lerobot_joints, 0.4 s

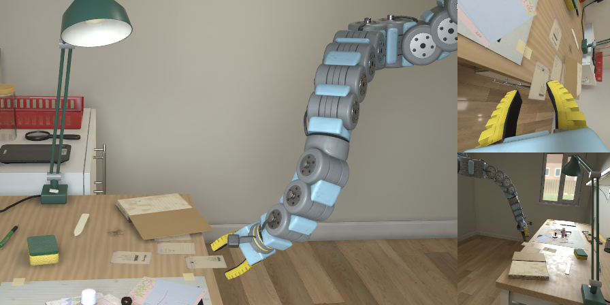R joints 15 28 -35 -15 -61 -22 60, 658 102 29, 51 -57 -64, 43 -48 76, 50. Torso joints 379. Base. Camera 904 1542 741, -16 -94 -30, -99 15 5
{"j1.pos": 15.2, "j2.pos": 28.4, "j3.pos": -35.0, "j4.pos": -14.8, "j5.pos": -61.4, "j6.pos": -21.6, "j7.pos": 59.7, "grip.pos": 54, "t1.pos": 379.3, "forward.pos": 0.0, "left.pos": 0.0, "turn_left.pos": 0.0}

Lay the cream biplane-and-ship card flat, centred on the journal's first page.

{"j1.pos": 10.3, "j2.pos": 23.5, "j3.pos": -29.6, "j4.pos": -13.6, "j5.pos": -80.9, "j6.pos": -27.8, "j7.pos": 66.4, "grip.pos": 54, "t1.pos": 379.3, "forward.pos": 0.0, "left.pos": 0.2, "turn_left.pos": 0.0}
